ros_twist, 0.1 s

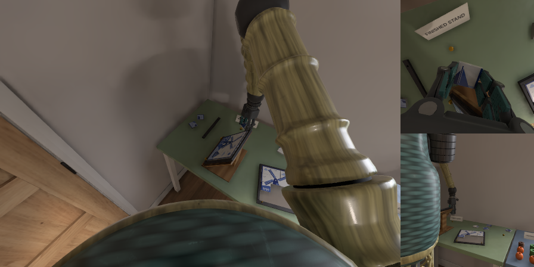R 774 -374 134, 2 0 -100, -96 -27 -1, 49. Camera 127 -10 883, 63 -8 -77, -12 -99 0

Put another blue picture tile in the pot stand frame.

twist: {linear: {x: -0.210, y: -0.180, z: 0.060}, angular: {x: 0.00, y: -0.03, z: 0.55}}
gripper: {position: 0.044}
